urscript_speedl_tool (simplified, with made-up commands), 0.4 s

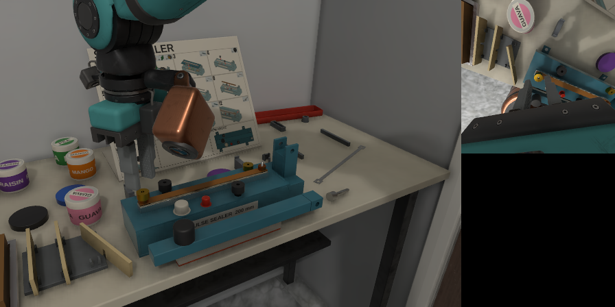R -131 267 461, 0 100 0, 40 0 92, 26. Camera 379, 0 45 89, 100 0 0

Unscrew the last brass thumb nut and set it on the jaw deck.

speedl(in_tool([0.003, 0.001, 0.055, 0.00, 0.00, 0.00]), a=5)
rq_move(194)
